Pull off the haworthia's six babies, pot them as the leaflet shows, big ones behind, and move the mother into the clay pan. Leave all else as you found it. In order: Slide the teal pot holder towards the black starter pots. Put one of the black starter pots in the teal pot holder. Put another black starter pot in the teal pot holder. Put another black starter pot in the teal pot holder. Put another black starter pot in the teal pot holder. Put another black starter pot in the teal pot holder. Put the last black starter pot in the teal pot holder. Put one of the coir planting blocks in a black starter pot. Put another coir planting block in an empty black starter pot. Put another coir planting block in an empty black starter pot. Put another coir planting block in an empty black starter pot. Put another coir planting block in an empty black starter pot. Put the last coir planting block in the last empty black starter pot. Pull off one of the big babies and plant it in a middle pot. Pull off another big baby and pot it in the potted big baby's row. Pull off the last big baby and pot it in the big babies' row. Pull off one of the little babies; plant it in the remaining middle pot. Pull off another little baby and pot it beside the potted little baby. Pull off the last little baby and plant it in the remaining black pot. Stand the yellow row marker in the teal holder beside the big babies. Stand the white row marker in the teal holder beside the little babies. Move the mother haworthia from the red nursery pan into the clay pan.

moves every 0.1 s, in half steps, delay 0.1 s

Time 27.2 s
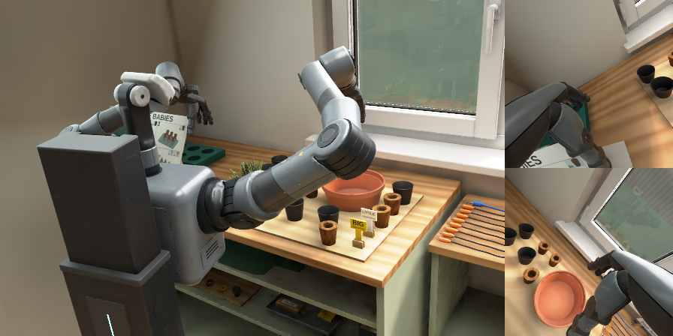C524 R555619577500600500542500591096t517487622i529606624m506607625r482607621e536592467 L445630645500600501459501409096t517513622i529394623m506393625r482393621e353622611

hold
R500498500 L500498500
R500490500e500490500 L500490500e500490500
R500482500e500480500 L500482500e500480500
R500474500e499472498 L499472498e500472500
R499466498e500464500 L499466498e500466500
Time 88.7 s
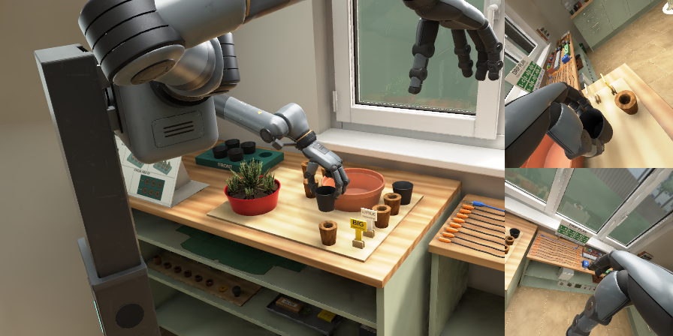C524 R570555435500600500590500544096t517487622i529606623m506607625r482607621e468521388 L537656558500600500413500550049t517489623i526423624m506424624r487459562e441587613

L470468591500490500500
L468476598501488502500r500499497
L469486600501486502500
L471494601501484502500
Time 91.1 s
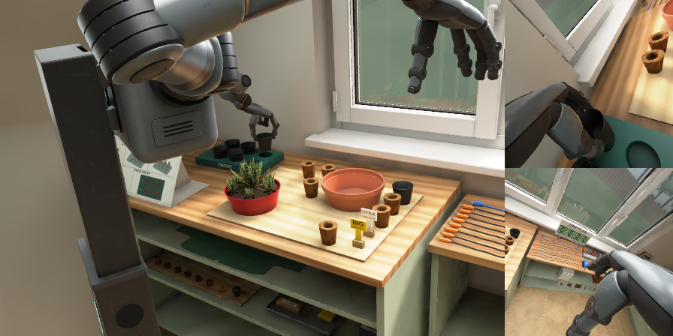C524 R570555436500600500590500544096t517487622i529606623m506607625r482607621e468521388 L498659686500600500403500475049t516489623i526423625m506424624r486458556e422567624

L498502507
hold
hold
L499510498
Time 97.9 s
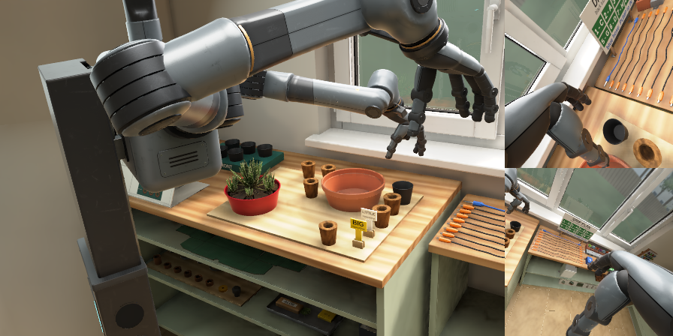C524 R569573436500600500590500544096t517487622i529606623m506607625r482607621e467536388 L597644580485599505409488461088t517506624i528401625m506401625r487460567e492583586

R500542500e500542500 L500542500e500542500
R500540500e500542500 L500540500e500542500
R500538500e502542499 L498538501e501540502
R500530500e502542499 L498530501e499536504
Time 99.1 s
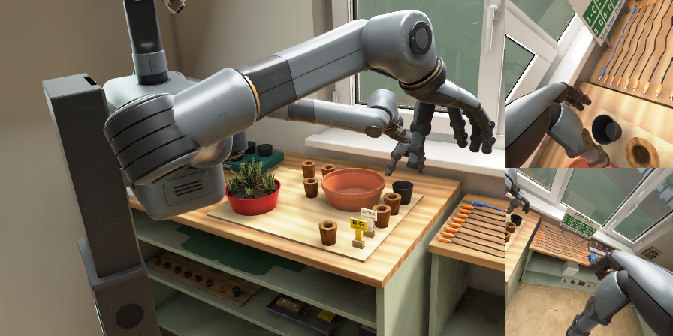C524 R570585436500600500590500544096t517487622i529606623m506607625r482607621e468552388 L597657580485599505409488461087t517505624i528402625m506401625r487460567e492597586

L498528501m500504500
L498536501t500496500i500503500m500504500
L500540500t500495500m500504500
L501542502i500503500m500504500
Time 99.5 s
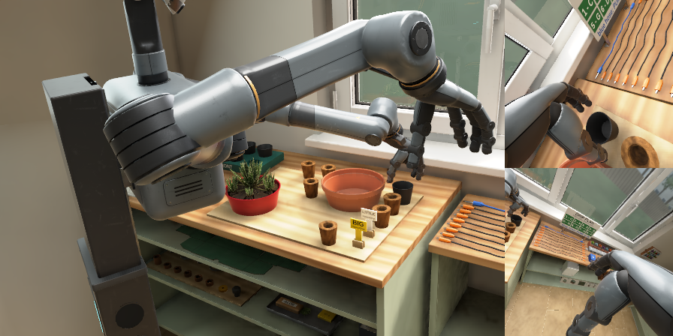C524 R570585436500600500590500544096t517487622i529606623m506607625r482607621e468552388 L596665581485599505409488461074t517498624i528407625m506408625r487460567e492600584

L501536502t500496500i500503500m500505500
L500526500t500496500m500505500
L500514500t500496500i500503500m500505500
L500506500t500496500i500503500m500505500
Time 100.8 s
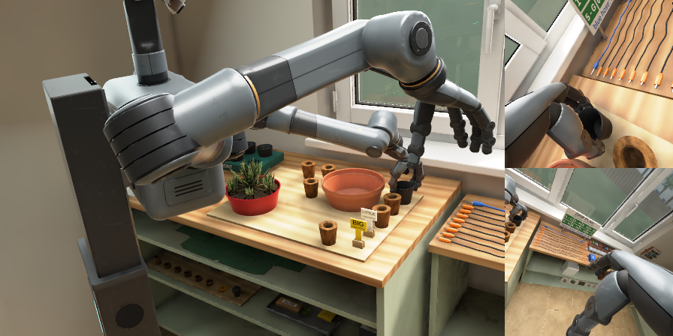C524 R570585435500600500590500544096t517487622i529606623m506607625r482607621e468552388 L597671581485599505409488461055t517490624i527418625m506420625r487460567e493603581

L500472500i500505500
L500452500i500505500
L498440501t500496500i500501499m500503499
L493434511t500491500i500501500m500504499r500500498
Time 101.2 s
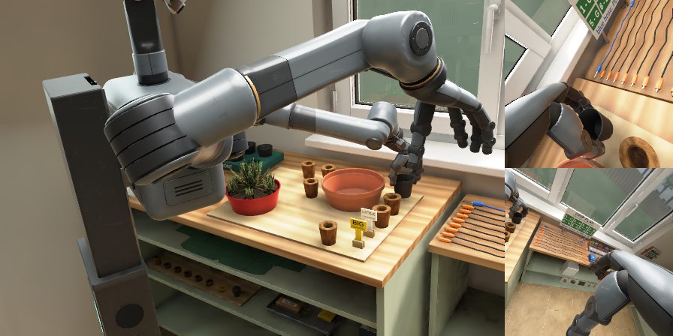C524 R570585435500600500590500544096t517487622i529606623m506607625r482607621e468552388 L597661581485599505409488461053t517491624i526422625m506421625r487460567e492600585

L488434527501502502500t501487499i500503499m500506498r500500497e488470542
L480438542i500505499m500505499e480472548
L472448549i499507499m500507499r500500497e470482551
L455462556498502501500r500500497e457486564
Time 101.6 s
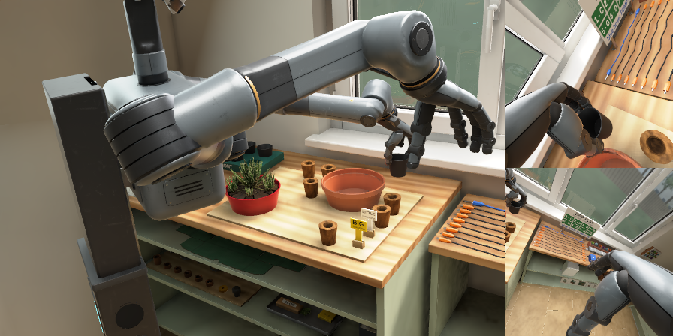C524 R570585435500600500590500544096t517487622i529606623m506607625r482607621e468552388 L593649587485599506409488461049t517487623i526421624m506422624r487460564e489595592

L437472564498504501500
L424482570499506503500r500500497
L417488570499508503500
L415494569499510504500
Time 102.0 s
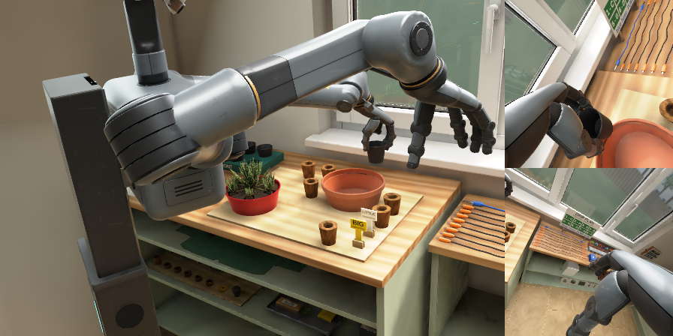C524 R570585436500600500590500544096t517487622i529606623m506607625r482607621e468552388 L579644602485599506407488465049t517488623i526422624m506423625r487460560e476594608

L415498569497510505500m500505499r500499498
L416502567497510505500e418484545
L416502567497510505500e418478539
L414504567497510505500r500499498e420478532
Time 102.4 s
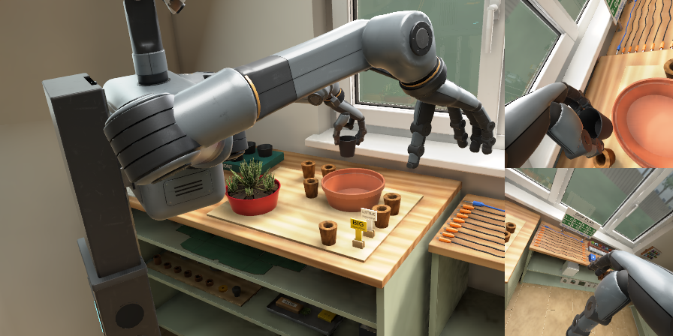C524 R570585436500600500590500544096t517487622i529606623m506607625r482607621e468552388 L560643617483598506405485472049t517488623i526422624m506423625r487459558e457592620

L414504565499510504500
L414504565499512503500
L416506565498512501500
L416508565500512500500
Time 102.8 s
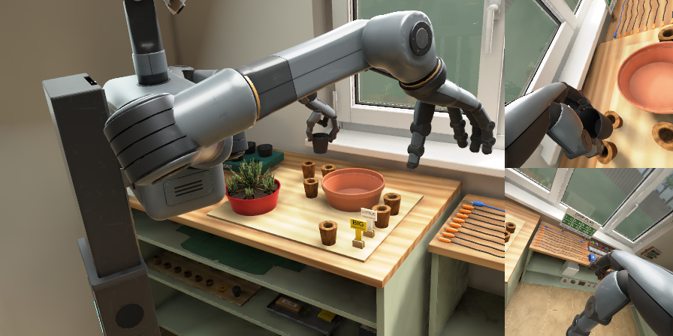C524 R570585436500600500590500544096t517487622i529606623m506607625r482607621e468552388 L541644631482598507403483480049t517488623i526422624m506423625r486458556e438587626

L414508565499512498500
L414508565499512496500
L413508563501512496500
L413512563501510497500
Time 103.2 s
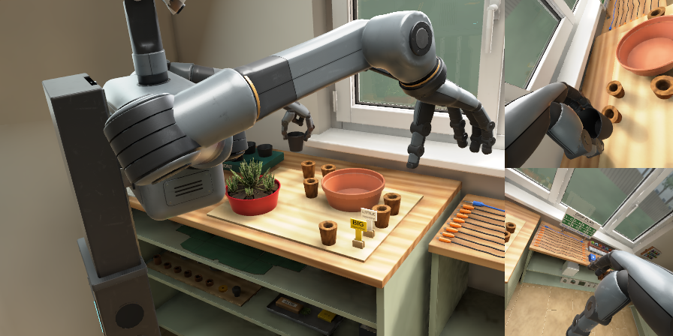C524 R570585436500600500590500544096t517487622i529606623m506607625r482607621e468552388 L522646646485598509402486490048t517488623i526422624m506423625r486458556e421578626

L415514563499510498500
L417518562499510498500
L415524563499508498500
L418532560499506498500
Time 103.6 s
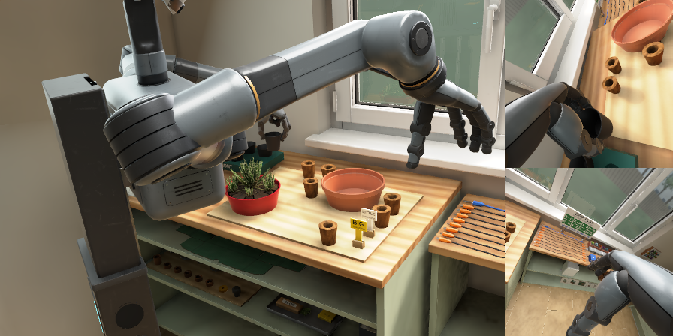C524 R570585435500600500590500544096t517487622i529606623m506607625r482607621e468552388 L503650659488599511401488498048t517488623i526422624m506423625r486458556e409569623

L424536558500504500500
L435538548
L456534533
L474524519
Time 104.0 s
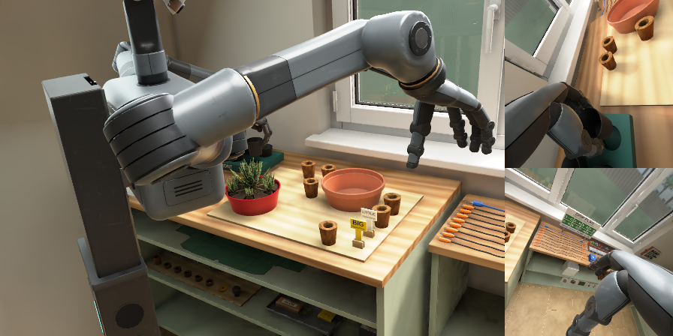C524 R569585436500600500590500544096t517487622i529606623m506607625r482607621e468552388 L488658671488599511401488500048t517488623i526422624m506423625r486458556e405566622

L491512505
hold
Lt500490500i500505500r500499500
L500498500
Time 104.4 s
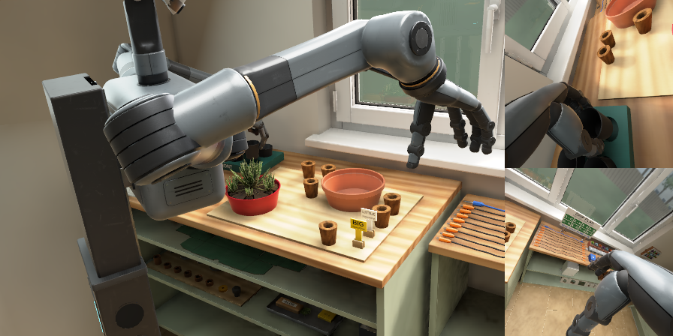C524 R570585435500600500590500544096t517487622i529606623m506607625r482607621e468552388 L486660672488599511401488500049t517488623i526422625m506423625r486458556e405567622

L500504500
L501514502
L498524501e508508504
L498528501
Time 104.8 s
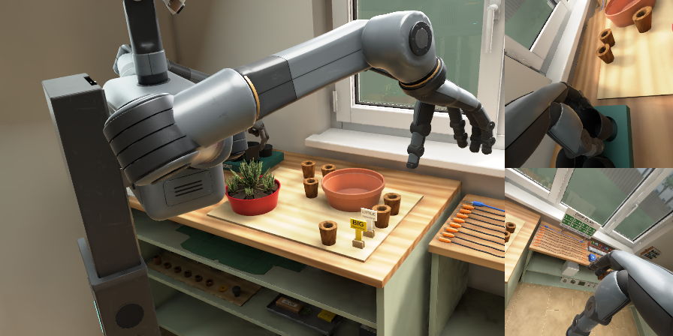C524 R570585436500600500590500544096t517487622i529606623m506607625r482607621e468552388 L486663672488599511401488500049t517488624i526422625m506423625r486457556e406569622

L501528502
L498530501
L500524500
L500520500
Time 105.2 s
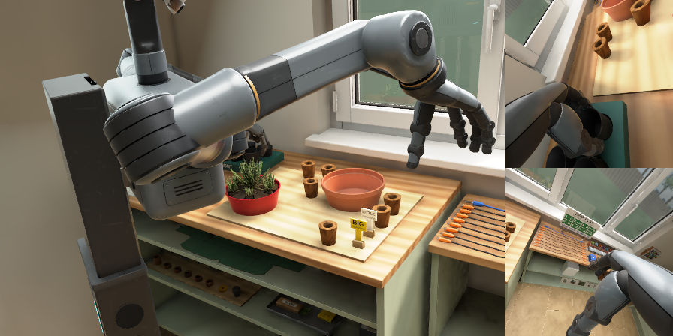C524 R570585436500600500590500544096t517487622i529606623m506607625r482607621e468551388 L486669672488599511401488500049t517488624i526422625m506423625r486457556e407572623

L500512500502500499500
hold
hold
hold
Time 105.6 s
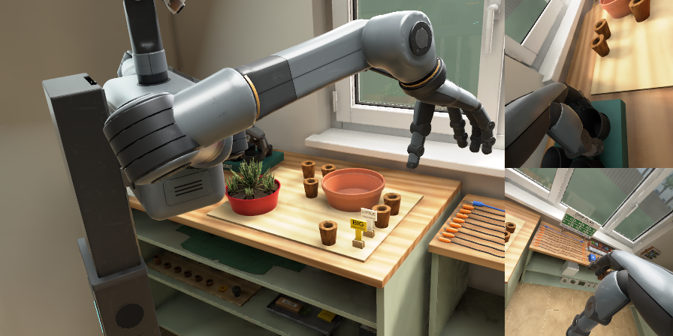C524 R570585436500600500590500544096t517487622i529606623m506607625r482607621e468551388 L486671672488599511401488500049t517488624i526422625m506423625r486457556e408573623

Lt500492499i500504499m500504499
L500502500t500497500i500501500m500501500
Lt500501500i500499500m500499500
Lt500501500i500499500m500499500
Lt500502500i500498500m500498500
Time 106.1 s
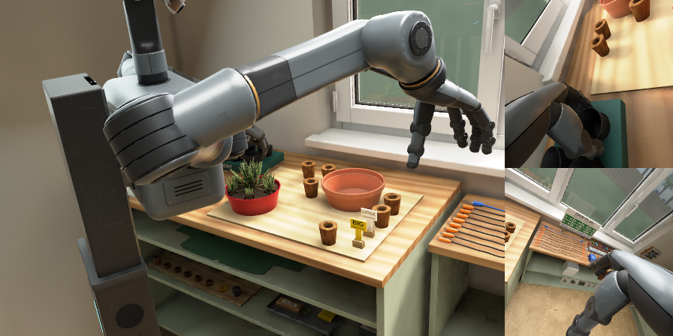C524 R570585435500600500590500544096t517487622i529606623m506607625r482607621e468551388 L486671672488599511401488500052t516490624i527421625m506421625r486457556e408573623

L500498500t500502500i500497500m500498500
L500482500t500505500i501493500m500493500r500501502
L502464499t501510500i501489500m500488500r500501505
L508456498t501510500i501489500m500487500r500501505
L520456491497500499500t500506500r500501505
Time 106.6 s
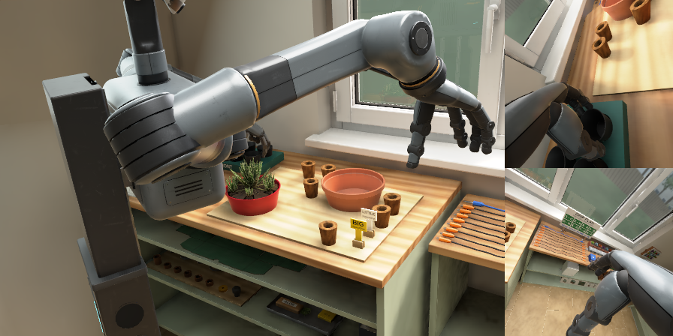C524 R570585436500600500590500544096t517487622i529606623m506607625r482607621e468551388 L486667673488599512401488500064t516495624i527414625m506415625r487458558e407571623

L545458484496498499500r500501505
L567462474495496497500r500501504
L582470468495494497500t500499500r500501503
L587476462494492495500
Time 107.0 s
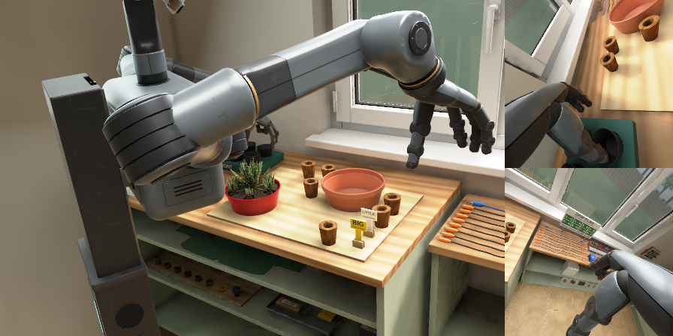C524 R569585436500600500590500544096t517487622i529606623m506607625r482607621e468551388 L495658669489599509401489499078t516501624i528407625m506406625r487459565e408570623

L588486453494490494500
L584494448493490492500
L580498443494488489500
L577496438496488489500
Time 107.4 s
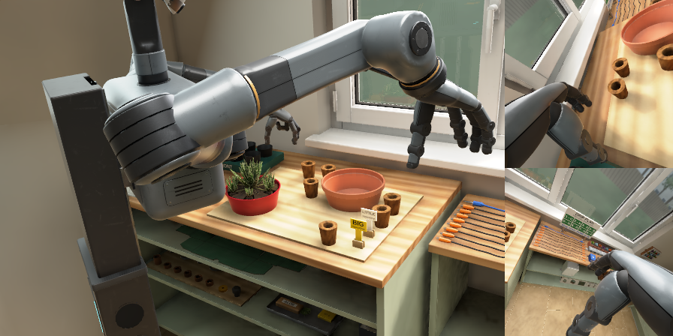C524 R570585435500600500590500544096t517487622i529606623m506607625r482607621e468551388 L517654657494600503401494491077t517500624i528407625m506406625r487460566e417578626

L569496434497490490500e524520503
L558496437498492492500
L542506453
L526516471
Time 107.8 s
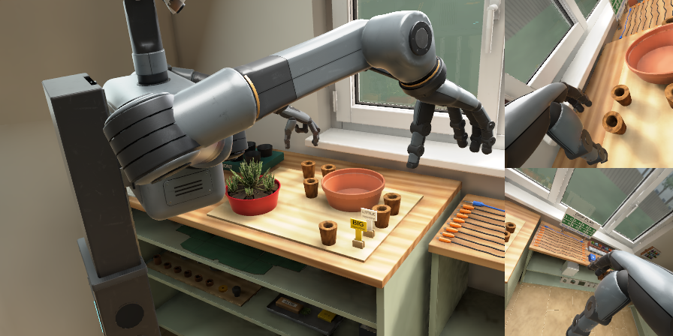C524 R570585435500600500590500544096t517487622i529606623m506607625r482607621e468551388 L530653645500600500401500484077t517500624i528407625m506406625r487460566e421581626

L511514488
L501504497
hold
hold
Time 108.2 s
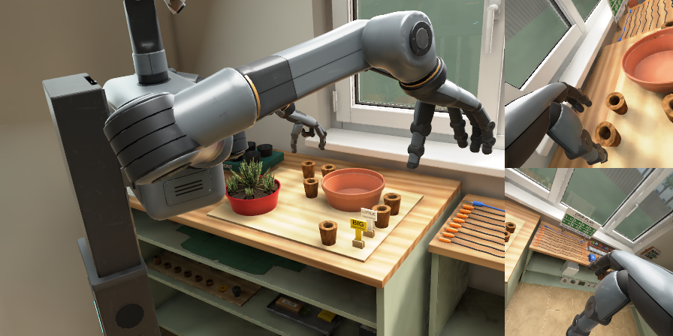C524 R570585436500600500590500544096t517487622i529606623m506607625r482607621e468551388 L534656641500600500401500484077t517500624i528407625m506406625r487460566e423585626

L500512500t500499500i500502500m500503500
L500524500t500496500i500504500m500505500
L500534500498500501500
L498538501t500497500i500504500m500505500
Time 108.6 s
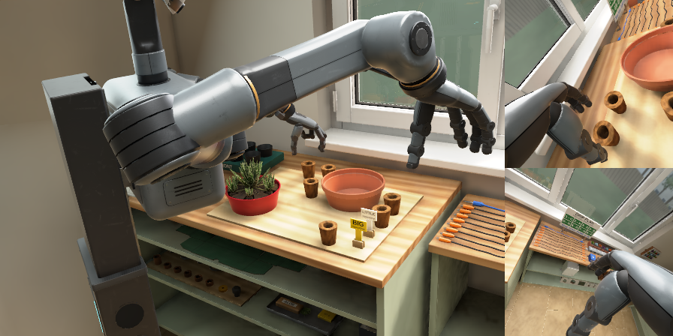C524 R570585435500600500590500544096t517487622i529606623m506607625r482607621e468551388 L534658641500600500401500484074t517499624i528408625m506409625r487460566e423586626

L498542501t500497500i500504500m500505500
L500538500t500497500i500504500m500505500
L500528500t500497500i500504500m500505500
L500520500t500497500i500504500m500505500
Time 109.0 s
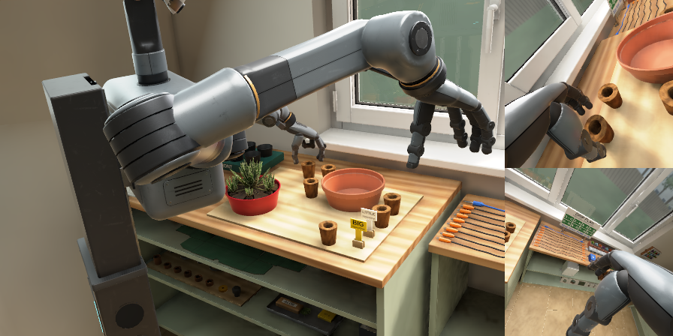C524 R570585436500600500590500544096t517487622i529606623m506607625r482607621e468551388 L533667641500600499401500484064t517495624i527413625m506415625r487460566e425590625

Lt500497500i500504500m500505500
Lt500496500i500505500m500505500
Li500505500m500505500
Lt500496500i500505500m500505500
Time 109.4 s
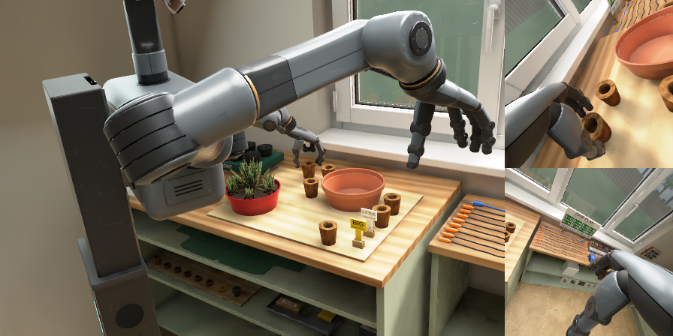C524 R570585436500600500590500544096t517487622i529606623m506607625r482607621e468551388 L533670641500600499401500484055t517491624i527418625m506421625r487460566e425592625

L500500500t500496500i500505500m500505500
Lt500496500i500505500m500505500
Lt500496500i499506500m500506500
Lt500501500i499506500m500501500
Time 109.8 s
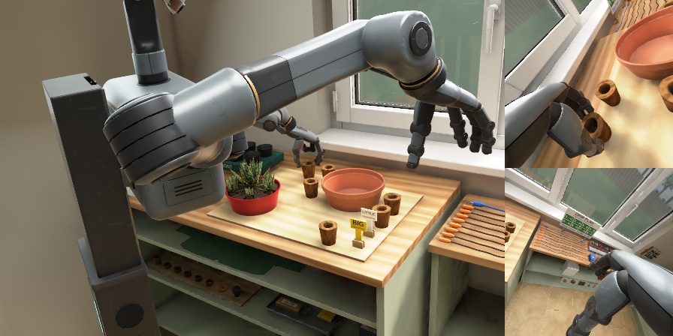C524 R570585436500600500590500544096t517487622i529606623m506607625r482607621e468551388 L533670641500600499401500484045t517487624i526425625m506427625r487460566e425592625

Li499506500
L500498500t500495499i500501499m500503499
L500484500t501489499i500501499m500505499r500500498
L500466500t501485498i500503499m500506498r500500497
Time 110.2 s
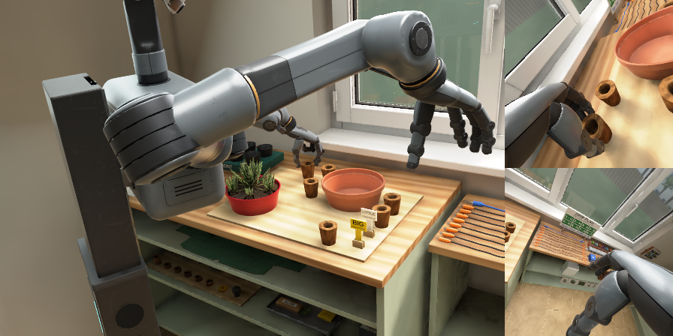C524 R570585435500600500590500544096t517487622i529606623m506607625r482607621e468551388 L533670641500600499401500484044t517489624i526429625m506428625r487460566e425592625

L500448500t501488499i500505499
L496440501t500488499i500506499m500507498r500500497
L482450516500498500500r500500497
L467466534500496500500
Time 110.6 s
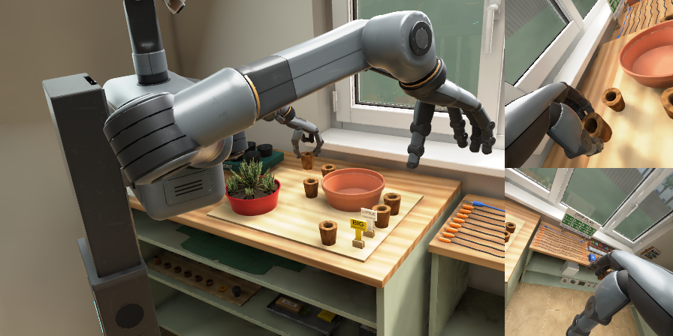C524 R570585436500600500590500544096t517487622i529606623m506607625r482607621e468551388 L533659641500600500401500484041t517486623i526428624m506428625r487460563e423587626

L447478551498496501500t501488499r500500497
L434480563498496501500
L430484571500494500500
L433484572499492498500r500499498
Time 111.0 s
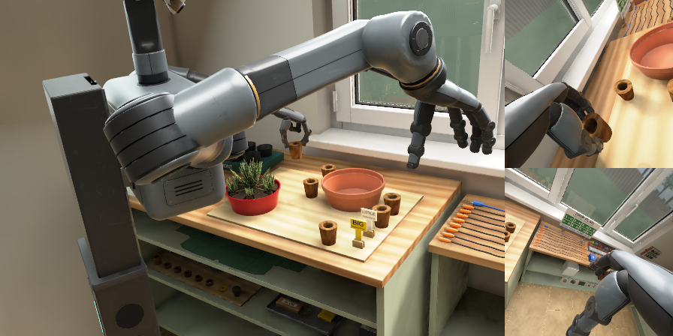C524 R570585436500600500590500544096t517487622i529606623m506607625r482607621e468551388 L520653653500600499402500480041t517486624i526428624m506429625r487460559e414576625

L433486574497492499500
L434488576498492501500
L436488577500492500500r500499499e490474495
L436490577501492502500
